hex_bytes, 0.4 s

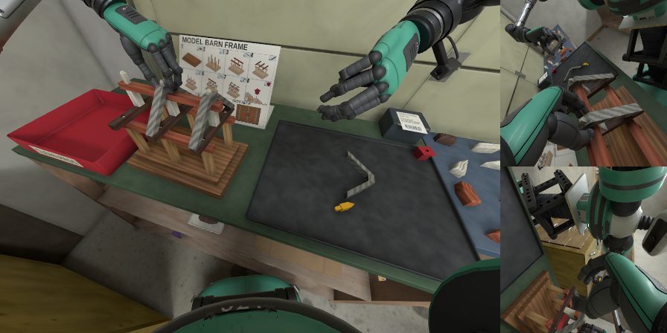R 147 169 287, -72 64 24, -26 7 -96, 29, tips 15 25 124, 24 69 125, 7 69 126, -10 40 66, -21 39 59. L -202 186 391, 3 100 2, -94 3 34, 27, tips 14 -28 125, 21 -70 126, 4 -70 127, -10 -40 67, -22 -39 59. Base. Camera 447, 1 78 62, 100 -1 0

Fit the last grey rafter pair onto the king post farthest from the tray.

800800800800800800B298008008008008008008008008008008008008008008008008008008008008009EB80980B7FD81981E80081881B7F1800800800800800800800800800
